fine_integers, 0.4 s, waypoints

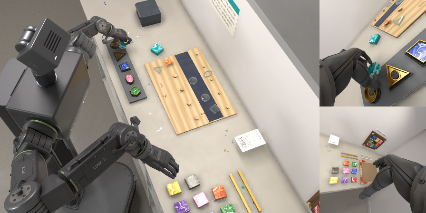R 473 -165 450, 0 0 -100, 100 0 0, 81, tips 13 -10 103, 18 89 104, 3 90 105, -11 90 102, -24 88 86. L 77 594 49, 1 0 -100, -85 -52 -1, 22, tips 14 -15 91, 14 -62 92, 6 -38 54, -8 -35 48, -18 -34 44. Base. Camera 598 -602 1531, -14 51 -85, 97 24 -2
47289,-16529,44957,-22222,-22193,21,8060,1255,-1035,10329,1774,8899,10427,331,8962,10528,-1054,8990,10218,-2366,8784,8576,7710,59448,4886,-27400,15361,-158,2178,1361,-1541,9081,1416,-6182,9164,560,-3775,5424,-805,-3533,4838,-1774,-3411,4398,0,0,0

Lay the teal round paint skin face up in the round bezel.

47331,-16513,44934,-22231,-22197,16,8060,1252,-1034,10329,1776,8898,10428,330,8961,10528,-1056,8989,10218,-2367,8783,8577,2963,61784,4488,-27622,14957,-124,677,1420,-1922,8938,1476,-5697,9026,560,-3684,5417,-818,-3361,4961,-1749,-3414,4398,-30,38,3
